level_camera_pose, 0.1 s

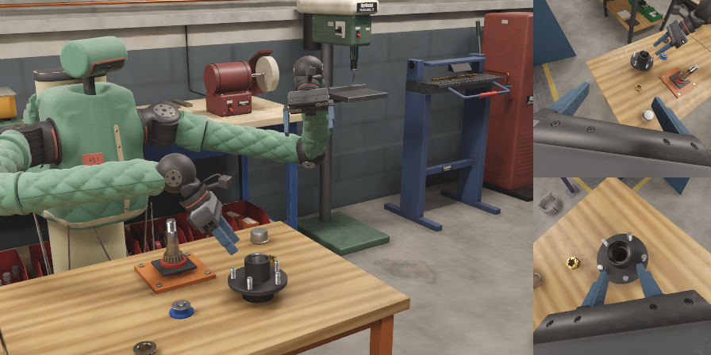R -88 560 1282, 57 82 0, -1 0 -100, 50. L 108 371 1613, -5 65 -76, -98 12 17, 110. Base. Camera 1515, -1 30 95, 100 2 0
R478640570557582500499500400050 L527593653495565424402512517110 B500500500

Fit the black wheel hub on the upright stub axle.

L521601636484568428404507528110
